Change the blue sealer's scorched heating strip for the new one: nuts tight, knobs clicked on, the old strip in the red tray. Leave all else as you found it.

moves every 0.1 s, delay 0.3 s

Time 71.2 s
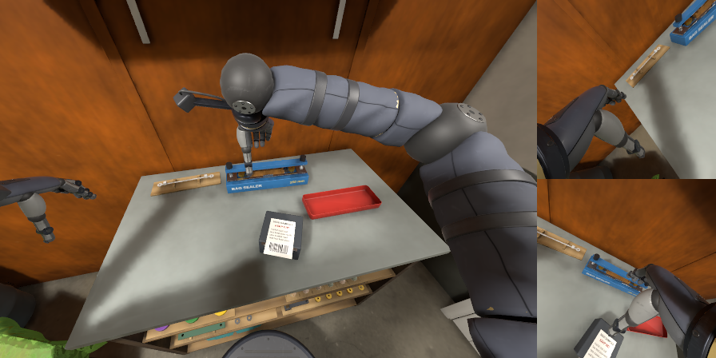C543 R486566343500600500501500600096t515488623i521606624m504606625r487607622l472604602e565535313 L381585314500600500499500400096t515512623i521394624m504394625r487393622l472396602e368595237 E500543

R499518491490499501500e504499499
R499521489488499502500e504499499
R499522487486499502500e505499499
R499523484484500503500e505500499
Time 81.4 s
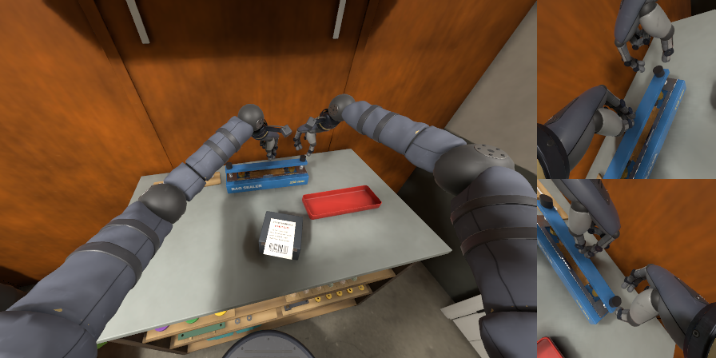C543 R532598398500600500444500583038t515520624i524573625m507574625r491540566l479539559e585550309 L499602393500600500456500410000t515460625i524450626m506449626r490460566l479461560e438577314 E500543

Lt501489496i498506498m499505498r500500497l501499497
R500504499 L500503499t500499499i500501500m499500500r500500497
R500513497 L499510497t500500499i501501500m498500500r500500497l500500498
R501520495 L499515496t501499499m499500500r500500497l500500498
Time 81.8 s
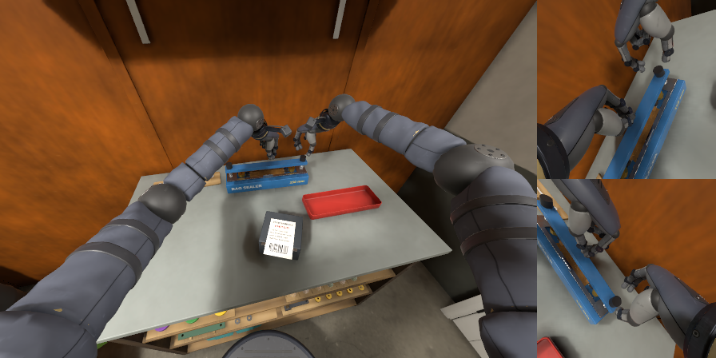C543 R532598398500600500444500583038t515520624i524573625m507574625r491540566l479539559e585550309 L499602393500600500456500410000t515457624i523450625m507451625r490460563l479460556e438577314 E500543

R500519497e503505500 L500514498r500499498
R500513499 L500510500r500498500
R500506500 L500505500r500499501l500500501
Lt502487495i498505497m500505497
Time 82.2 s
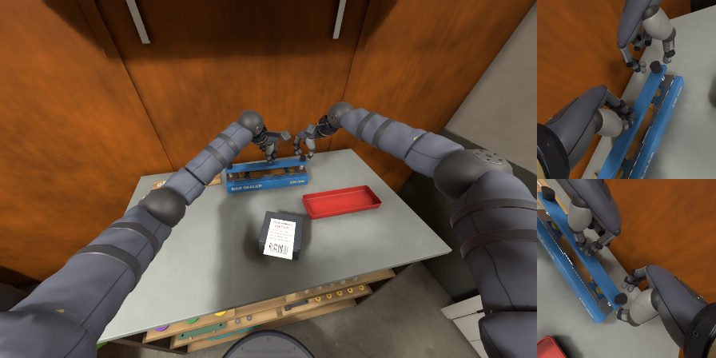C543 R532605397500600500444500583038t515520624i524573625m507574625r491540566l479539559e587553309 L499607391500600500456500410000t515459623i524450626m505450625r490460559l479460554e437581313 E500543

Lt504474488i496512494m499512493
Rt500504500i500496500m500496500 Lt505465480i495517490m499516489r500499498l500499499
Lt505467481i494517491l501499498
Ri500496500m500496500 Lm497514491r500499497
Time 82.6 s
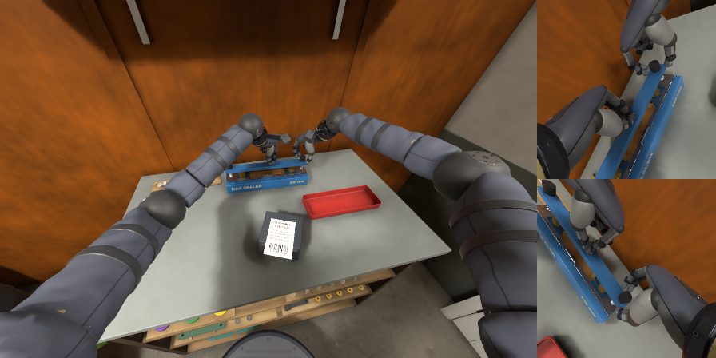C543 R532606397500600500444500583038t515520624i524573625m507574625r491540566l479539559e586554309 L500607392501600501456501410000t516456623i524451625m506452624r490459560l478460555e437581313 E500543

Rt500503500i500496500m500496500 Lt505470482l500499498
Rt500503500m500496500 Li494516492m498514491r500499498
Ri500496500m500496500
Rt500503500i500496500m500496500 Lt503476487i495513494m498512493r499499498l500499498
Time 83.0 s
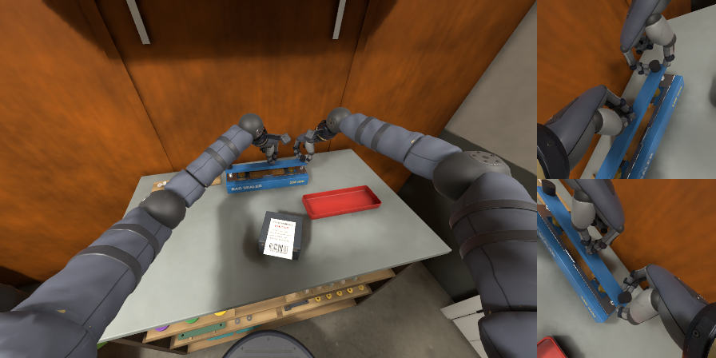C543 R532606397500600500444500583029t515524624i524568625m507569625r491540566l479539559e587554309 L499607392501600501456501410000t516453622i525452625m506453624r490458557l479458552e437581313 E500543

Rt500503500i500496500m500499500 Lt502484491i497510495m498508495r499499498
Rt500503500i500496500m500501500 Lt500492495i500507497m498503498r500499498l500499498
Rt500503500i500496500 Lt500501499i502503500m500499501r500499498l500499498
Rt500503500i500501500 Lt500505501i501499501m502496502r500500499l500501500
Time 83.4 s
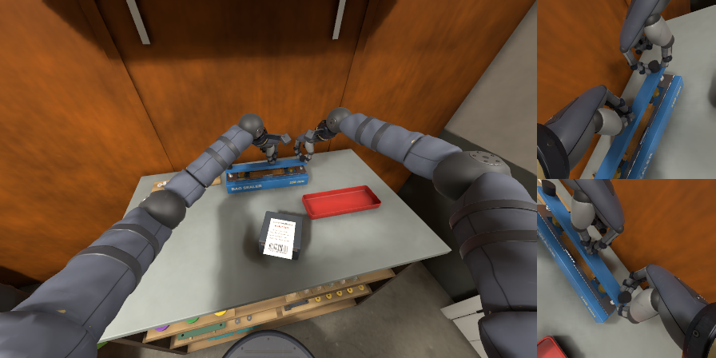C543 R532606397500600500444500583022t515528624i524563625m507566625r491540566l479539559e586554309 L500607392501600501456501410000t515453622i522449625m504453623r490456555l478457550e437581313 E500543

Rt500501500i499499500m500499500 Lt499504501m501497502r500501502l501502503
Rt501511497i499493498m499493498r499501498l500501499 Lr500502504l501502504
Rt501517495i498490497m499491497r500500497l500500497 Lt499502500r500502505l501502504
R500498501t501517494r500500497l501500497
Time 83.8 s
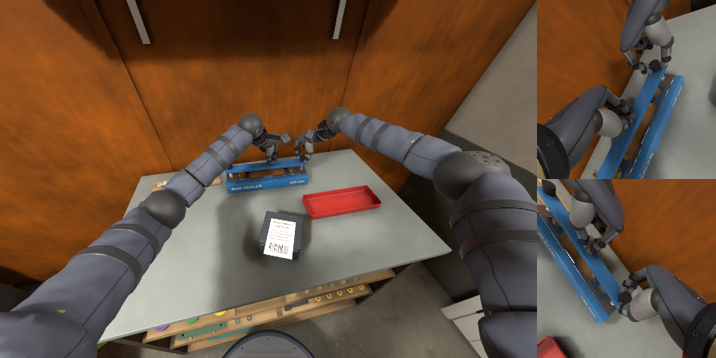C543 R532606397500600500444500583020t515530624i524562625m507566625r491540566l479539559e587554309 L499607392501600501456501410000t515456622i525451625m505452624r490457554l478458550e437581313 E500543

R501493501t502520492i498490496m500491496r500500497l501500497 Lm500498501r500500502
R501487501t502524490i498487495m500489495r500500497 Lr500500501l501500501
R501482501500501500500t502527488i498485494m500487494r500500497l500500498 Li501498501
R500484500t502528488i498484494m499486494r500500497l500500498
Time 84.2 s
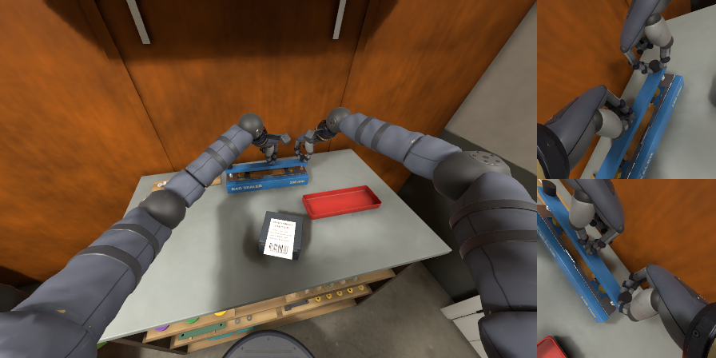C543 R532606396500600500444500583015t516532624i523561625m506564625r490540562l479539556e587553309 L499607392501600501456501410000t515457621i524451625m505451625r490459559l478460554e437581313 E500543

R499488501l500501498
R500491501t502526489i497486495r500501497l500501498
Rt503522492i497489496m501488495l500501498
R500499500m501488495
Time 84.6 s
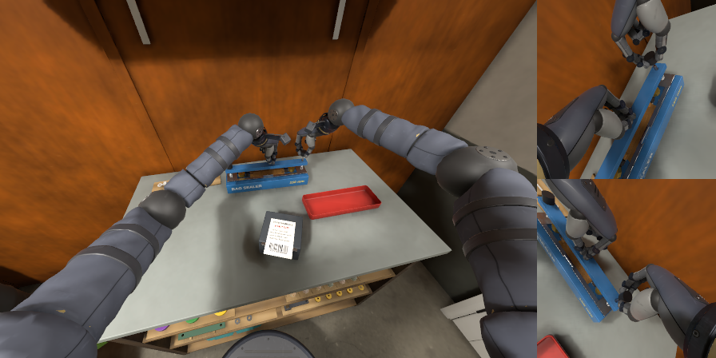C543 R532599397500600500445500583013t515534623i525559625m505564625r491540559l479540553e587550309 L499607392501600501456501410000t514458622i524451625m505451625r490459560l479460554e437581313 E500543

Rr499501499l500501499
hold
hold
R500501501t503523491r500502499
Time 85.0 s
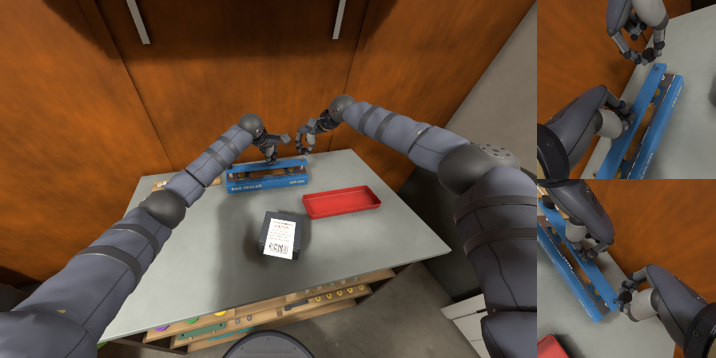C543 R532598397500600500445500583014t515533623i524559625m506564625r490541557l479541551e587550309 L499607392500600501456501410000t514458622i524451625m505451625r490459560l479460554e437581313 E500543

hold
R500501502
R500501501 Li500498500
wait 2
R510505503500502500500 L498493499
R521511506500505500500t503519493i497490496m499490496 L494481498t499504501i503491503m500495502r500500501l500500501
